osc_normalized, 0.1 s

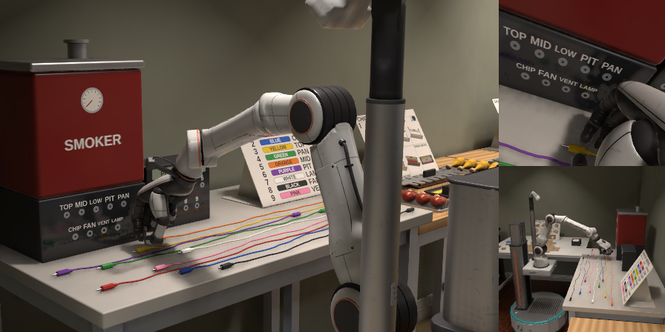R 738 -1 25, 3 25 -97, 99 -17 -1, 6, tips 24 47 155, 25 86 157, 9 62 105, -14 57 94, -31 55 85. Base. Camera -615 939 522, 71 -68 -18, -69 -72 0

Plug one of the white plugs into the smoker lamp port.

[0.004, -0.004, -0.011, 0.000, 0.000, 0.000, 0.92, 0.000, 0.000, 0.000, 0.000, 0.000, 0.000, 0.000, 0.000, 0.000, 0.000, 0.000, 0.000, 0.000, 0.000, 0.000, 0.000, 0.000, 0.000]
